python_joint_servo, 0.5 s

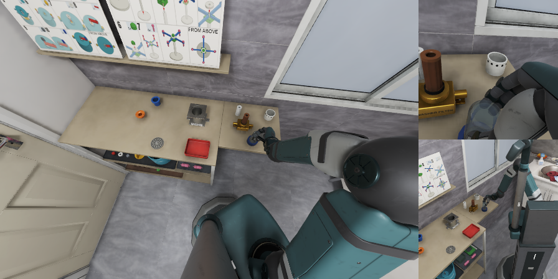R joints -50 28 132 -26 44, 357 414 81, -15 48 -87, 96 29 -1, 35, tips 15 21 124, 21 70 126, 4 72 125. Torso joints 628. Base. Head 61 64. Camera -30 228 739, 21 39 -90, 88 -48 0
arm.servo_j([-0.880, 0.487, 2.301, -0.450, 0.771])
arm.gripper.move(0.035)
arm.move_thumb(0.015, 0.021, 0.124)
arm.move_index(0.021, 0.070, 0.126)
arm.move_middle(0.004, 0.072, 0.125)
torso.move(0.628)
base.move(0.000, 0.000, 0.000)
head.move(1.073, 1.113)

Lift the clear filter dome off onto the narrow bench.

arm.servo_j([-0.878, 0.536, 2.295, -0.494, 0.770])
arm.gripper.move(0.020)
arm.move_thumb(0.018, 0.046, 0.117)
arm.move_index(0.020, 0.052, 0.121)
arm.move_middle(0.004, 0.065, 0.123)
